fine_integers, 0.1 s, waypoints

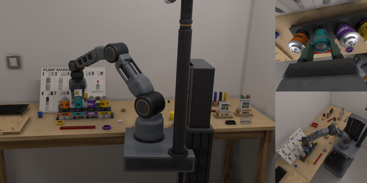R 475 -343 136, 0 0 -100, -99 -12 0, 48. Base. Camera 131 1247 647, -1 -96 -29, -100 1 1
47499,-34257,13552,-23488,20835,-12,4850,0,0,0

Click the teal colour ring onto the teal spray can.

47500,-34261,13844,-23473,20856,-10,3961,6,0,-3
